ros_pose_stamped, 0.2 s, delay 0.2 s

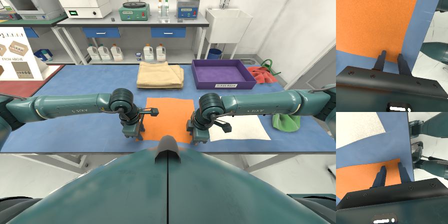R 320 -108 16, 0 8 -100, -100 6 0, 33. L 339 118 17, 0 -9 -100, -100 7 0, 33. Base. Head 0 52. Camera 105 0 468, 62 0 -78, 0 -100 0
right_pose: {position: {x: 0.3201, y: -0.1079, z: 0.0158}, orientation: {x: -0.685, y: 0.727, z: 0.028, w: 0.028}}
right_gripper: {position: 0.0329}
left_pose: {position: {x: 0.3388, y: 0.1181, z: 0.0172}, orientation: {x: 0.680, y: -0.732, z: 0.032, w: 0.031}}
left_gripper: {position: 0.0325}
base: {forward: 0.0000, left: 0.0000, turn_left: 0.000}
head: {pan: -0.001, tilt: 0.900}

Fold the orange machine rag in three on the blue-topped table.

right_pose: {position: {x: 0.3208, y: -0.1078, z: 0.0102}, orientation: {x: -0.685, y: 0.727, z: 0.029, w: 0.027}}
left_pose: {position: {x: 0.3388, y: 0.1183, z: 0.0124}, orientation: {x: 0.680, y: -0.732, z: 0.032, w: 0.032}}
head: {pan: -0.004, tilt: 0.899}
